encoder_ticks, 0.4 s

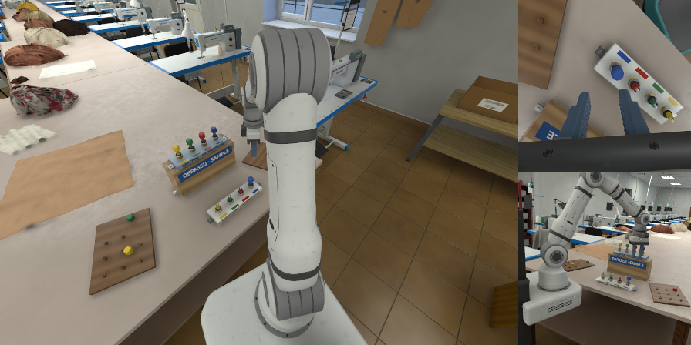R joints 17 20 105 0 55 99, 536 -145 225, 0 0 -100, -90 44 0, 32. Torso joints 488. Base. Camera -5 113 730, 61 -32 -73, -46 -89 0
2241,2278,3241,2049,2675,3177,32,488,0,0,2048

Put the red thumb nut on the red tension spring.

2291,2327,3049,2049,2818,2867,32,488,0,0,2048
